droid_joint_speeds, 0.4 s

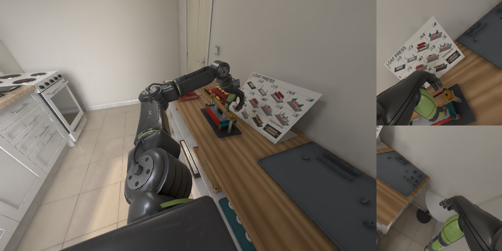R joints 155 72 -91 123 -68 107 -126, 281 -285 365, 0 0 -100, 100 0 0, 96, tips 15 -12 123, 21 106 124, 4 106 125, -12 107 122, -28 104 102. L joints 122 88 -106 87 91 -70 -1, 455 546 171, 0 1 -100, -100 0 0, 44, tips 15 -17 124, 24 -77 125, 6 -77 125, -10 -40 63, -22 -40 58. Torso joints 395. Base. Head 71 37. Camera 50 83 498, 26 75 -61, 94 -33 0

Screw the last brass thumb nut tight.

[0.00, 0.00, 0.00, 0.00, 0.00, 0.00, 0.00, 0.00, 0.000, 0.000, 0.000, 0.000, 0.000, 0.000, 0.000, 0.000, 0.000, 0.000, 0.000, 0.000, 0.000, 0.000, 0.000, 0.17, 0.10, 0.28, 0.09, -0.01, -0.45, 0.01, 0.54, 0.000, 0.000, 0.000, 0.000, 0.000, 0.000, 0.000, 0.000, 0.000, 0.000, 0.000, 0.006, 0.002, 0.001, 0.003, 0.000, 0.000, 0.000, 0.000, 0.00, 0.00]
